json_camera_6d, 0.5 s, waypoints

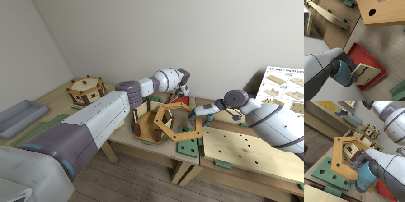R 293 142 646, 3 75 66, -94 -20 27, 40, tips 22 27 153, 34 87 154, 9 87 155. L 242 -62 950, -29 20 94, -83 -54 -14, 2, tips 21 -44 153, 34 -65 155, 9 -67 154. Base. Head 12 41. Camera 681, 0 -75 -66
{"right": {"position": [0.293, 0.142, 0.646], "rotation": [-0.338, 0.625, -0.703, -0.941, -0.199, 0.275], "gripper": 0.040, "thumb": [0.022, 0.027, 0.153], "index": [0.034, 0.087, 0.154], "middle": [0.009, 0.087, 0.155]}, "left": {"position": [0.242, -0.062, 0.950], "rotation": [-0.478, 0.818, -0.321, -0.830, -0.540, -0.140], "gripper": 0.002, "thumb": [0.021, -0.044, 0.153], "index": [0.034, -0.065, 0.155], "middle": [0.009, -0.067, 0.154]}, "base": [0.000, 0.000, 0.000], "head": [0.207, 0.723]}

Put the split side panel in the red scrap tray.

{"right": {"position": [0.294, 0.142, 0.645], "rotation": [-0.338, 0.625, -0.704, -0.940, -0.195, 0.278], "gripper": 0.025, "thumb": [0.024, 0.053, 0.146], "index": [0.032, 0.074, 0.151], "middle": [0.008, 0.074, 0.151]}, "left": {"position": [0.242, -0.055, 0.956], "rotation": [-0.478, 0.819, -0.317, -0.831, -0.539, -0.138], "gripper": 0.000, "thumb": [0.026, -0.065, 0.146], "index": [0.031, -0.054, 0.150], "middle": [0.008, -0.060, 0.151]}, "base": [0.000, 0.000, 0.000], "head": [0.207, 0.723]}
